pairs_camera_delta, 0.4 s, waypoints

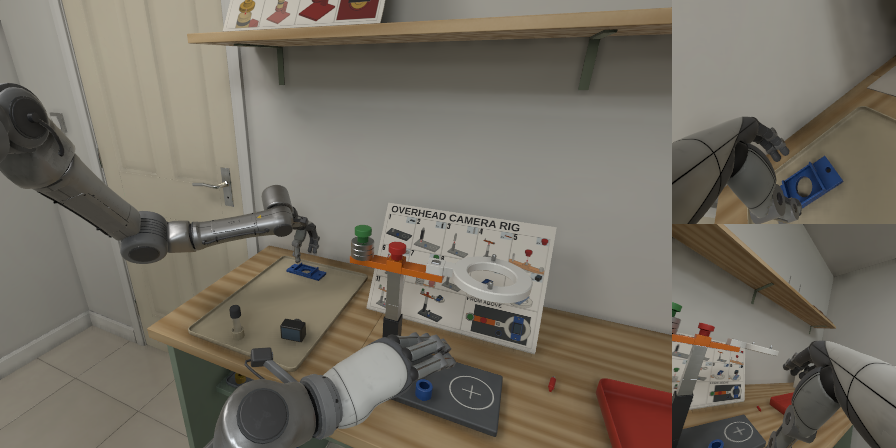R 93 208 538, 49 39 78, 75 -64 -16, 104, tips 9 -10 133, 25 112 135, 6 113 135, -11 113 131. L -96 94 1204, 1 92 38, -47 34 -81, 61, tips 12 -12 134, 26 -90 135, 7 -90 136, -11 -43 71. Base. Camera 624, -1 -92 -38

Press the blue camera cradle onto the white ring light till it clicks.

R: position x=+0 y=+0 z=+0 thumb thumb_x=+0 thumb_y=+0 thumb_z=+0 index index_x=+0 index_y=+0 index_z=+0 middle middle_x=+0 middle_y=+0 middle_z=+0 ring ring_x=+0 ring_y=+0 ring_z=+0 | L: position x=+1 y=+29 z=+11 rotation rx=+0.0 ry=+0.4 rz=+0.2 grip=+1 thumb thumb_x=+0 thumb_y=-1 thumb_z=+0 index index_x=+0 index_y=+0 index_z=+0 middle middle_x=+0 middle_y=+0 middle_z=+0 ring ring_x=+0 ring_y=+0 ring_z=+0 | base forward=+0 left=+0 turn_left=+0.0
